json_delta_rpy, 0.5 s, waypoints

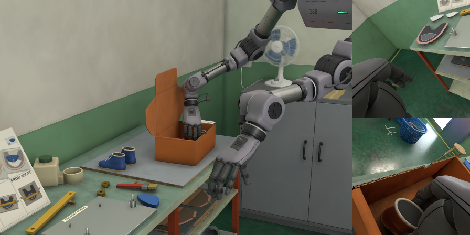R 281 -501 66, -9 -15 -99, 46 87 -17, 25, tips 15 27 124, 22 66 125, 5 67 125, -13 67 121, -31 62 110. L 688 214 197, 0 0 -100, -100 0 0, 96, tips 15 12 123, 26 -105 124, 5 -106 125, -16 -106 122, -40 -102 103. Base. Camera 1412 1066 686, -53 -81 -26, -83 55 -1

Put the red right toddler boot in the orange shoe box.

{"right": {"position": {"x": 0.5, "y": -0.1, "z": -17.4}, "rotation": {"roll": -0.3, "pitch": -0.1, "yaw": 0.0}, "grip": 0.10, "thumb": {"thumb_x": 1.2, "thumb_y": 14.0, "thumb_z": -3.5}, "index": {"index_x": -0.8, "index_y": -8.6, "index_z": -2.6}, "middle": {"middle_x": 0.0, "middle_y": -5.3, "middle_z": -1.8}, "ring": {"ring_x": -0.2, "ring_y": -1.1, "ring_z": -0.2}, "little": {"little_x": -0.4, "little_y": 0.4, "little_z": 0.0}}, "left": {"position": {"x": 0.0, "y": -0.4, "z": 0.0}, "rotation": {"roll": -0.1, "pitch": 0.0, "yaw": 0.0}}}
